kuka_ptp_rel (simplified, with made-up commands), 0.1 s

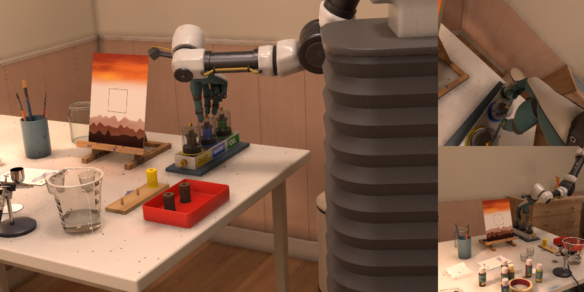R joints 19 15 70 -23 -97 100, 423 -456 854, 0 0 -100, -29 -96 0, 52, tips 14 13 124, 25 79 126, 7 80 126, -10 41 58, -22 41 53. Torso joints 446. Base. Camera 205 1306 1338, 10 -95 -31, -99 -9 -6

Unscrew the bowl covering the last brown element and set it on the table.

PTP_REL {A1 1.24, A2 0.00, A3 -0.05, A4 0.10, A5 -2.62, A6 1.49}
GRIP(50.7)
SET_index({index_x -0.8, index_y -1.2, index_z 0.0})
SET_little({little_x 1.1, little_y -2.0, little_z 1.5})
